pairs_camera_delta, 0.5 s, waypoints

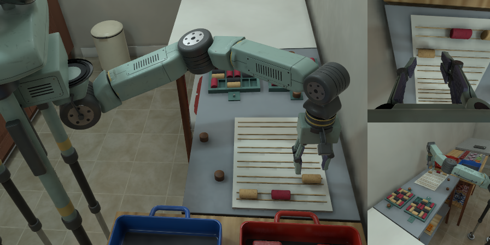R 316 101 920, 11 74 67, -99 2 13, 54. Base. Camera 795, -11 -74 -66

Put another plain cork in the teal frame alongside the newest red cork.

position x=+5 y=+11 z=+3 rotation rx=+0.2 ry=+1.9 rz=+1.3 | base forward=+0 left=+0 turn_left=+0.0
